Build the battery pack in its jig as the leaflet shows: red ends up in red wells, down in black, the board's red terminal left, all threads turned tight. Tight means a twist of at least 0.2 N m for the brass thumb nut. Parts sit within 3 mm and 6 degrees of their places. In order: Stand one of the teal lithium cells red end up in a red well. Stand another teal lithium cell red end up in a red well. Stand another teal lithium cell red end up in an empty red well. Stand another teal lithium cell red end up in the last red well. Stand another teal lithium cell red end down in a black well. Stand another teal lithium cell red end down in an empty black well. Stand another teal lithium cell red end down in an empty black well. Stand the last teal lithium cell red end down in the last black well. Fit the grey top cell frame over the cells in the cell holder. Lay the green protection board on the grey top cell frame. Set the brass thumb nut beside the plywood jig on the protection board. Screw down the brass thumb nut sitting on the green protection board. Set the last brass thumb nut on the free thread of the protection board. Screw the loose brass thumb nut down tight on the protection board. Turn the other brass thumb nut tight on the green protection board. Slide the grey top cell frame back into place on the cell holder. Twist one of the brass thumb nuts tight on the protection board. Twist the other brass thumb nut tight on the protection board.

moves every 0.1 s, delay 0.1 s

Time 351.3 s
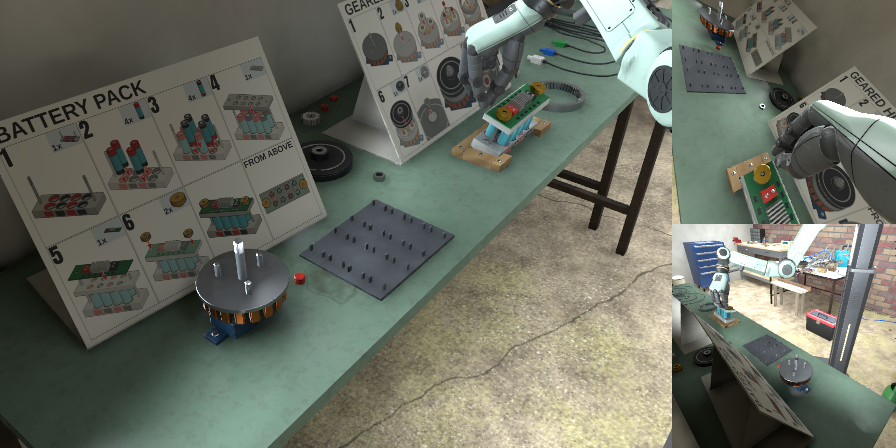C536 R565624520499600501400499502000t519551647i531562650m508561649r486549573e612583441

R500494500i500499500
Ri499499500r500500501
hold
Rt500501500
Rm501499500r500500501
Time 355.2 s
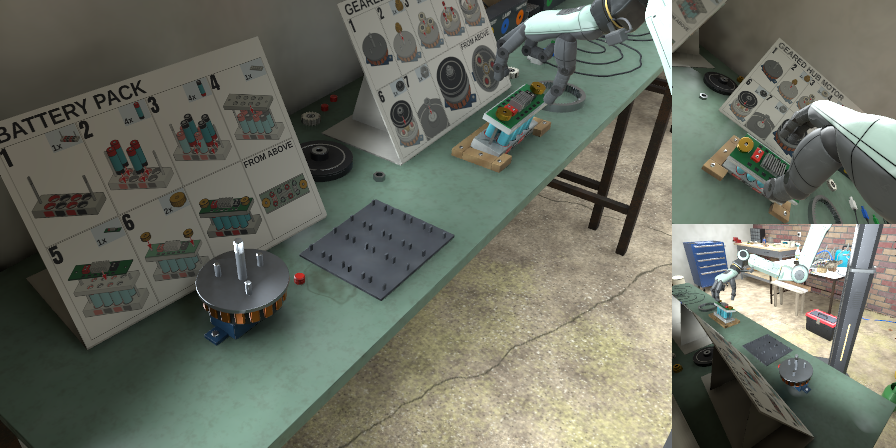C536 R584622527480597514422476558077t520508649i531604650m508604650r486549580e621592421

R500510502
R499507501500501500500
R500502501
hold
R500500500
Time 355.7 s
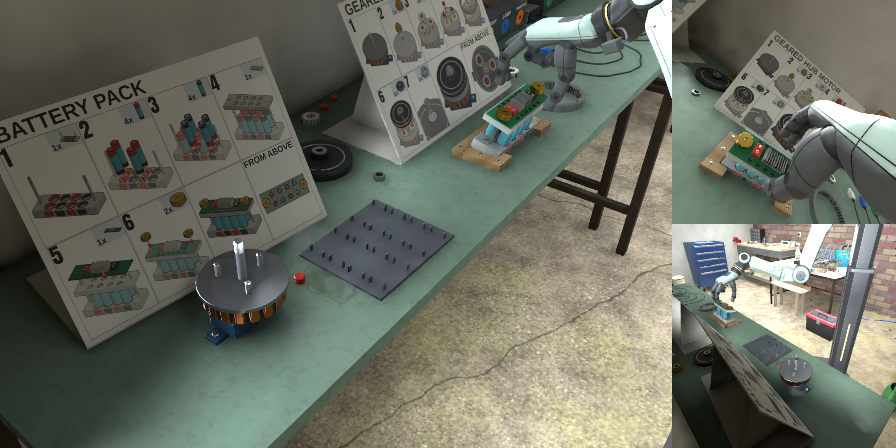C536 R585625528480597516425475561077t520508649i531604650m508604650r486549580e621593420

hold
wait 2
R498507501501500500500t500503500i500496500m500496500
R497514502t500504500i500498500m500498500
R497516502501500501500t500514499i500493500m500494499r500500498
R497514502t500501500i500498500m500498500r501500500
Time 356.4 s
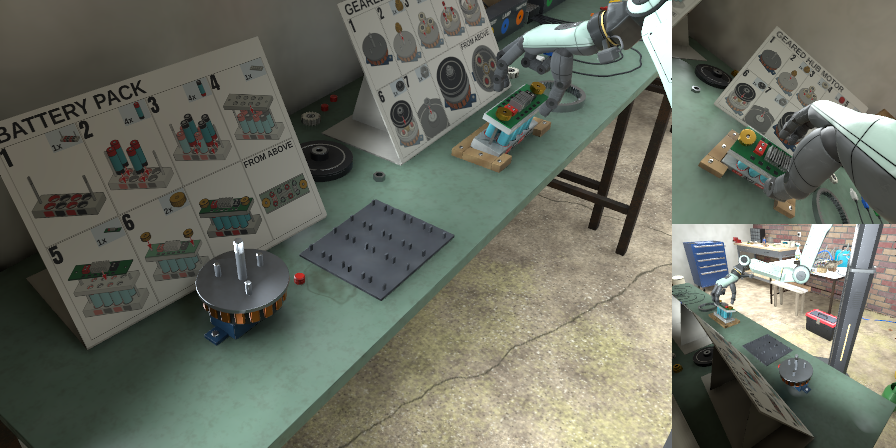C536 R584629529480597517425474561072t520511649i530602650m508602650r486549580e621593420

R497512502t500505500i500496500m500496500
R498510502t500496500i500501500m500501500r500500501
Rm500501500
R500501500
hold
